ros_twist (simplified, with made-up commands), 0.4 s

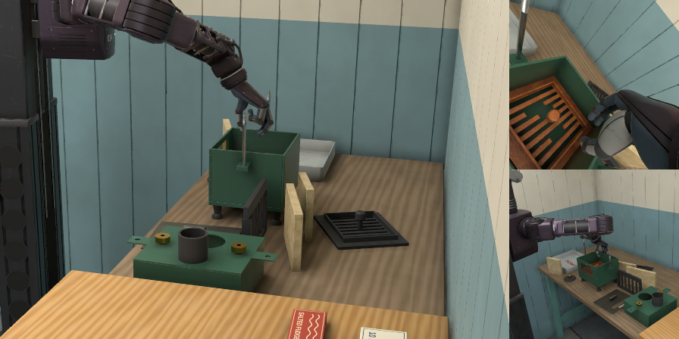R 479 -177 213, -10 -5 -99, 100 1 -10, 26, tips 13 23 103, 19 61 105, 5 61 104, -8 34 55, -18 33 49. Base. Camera 516 -1966 683, -1 95 -30, 100 2 3

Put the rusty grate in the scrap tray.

twist: {linear: {x: 0.027, y: 0.100, z: -0.085}, angular: {x: 0.03, y: 0.06, z: 0.05}}
gripper: {position: 0.039}
thumb: {thumb_x: -0.001, thumb_y: -0.009, thumb_z: 0.001}
index: {index_x: 0.000, index_y: 0.004, index_z: 0.001}
middle: {middle_x: 0.000, middle_y: 0.005, middle_z: 0.001}
ring: {ring_x: 0.000, ring_y: 0.000, ring_z: 0.000}
little: {little_x: 0.000, little_y: 0.000, little_z: 0.000}
cmd_vel: {linear: {x: 0.000, y: 0.000}, angular: {z: 0.000}}
